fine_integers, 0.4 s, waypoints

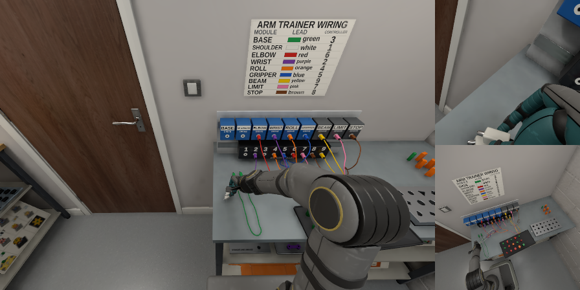R 461 100 50, -7 29 -95, 100 6 -6, 3, tips 13 28 104, 13 49 105, 6 37 55. Base. Camera 25 158 666, 77 -1 -63, -1 -100 0
46112,10027,4986,-19817,-20847,-2380,277,1285,2771,10424,1345,4918,10516,559,3698,5497,0,0,0

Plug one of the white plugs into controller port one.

49943,10702,6765,-23224,-19709,-3932,0,1485,3371,10324,1426,4262,10342,553,3695,5481,-2,11,0
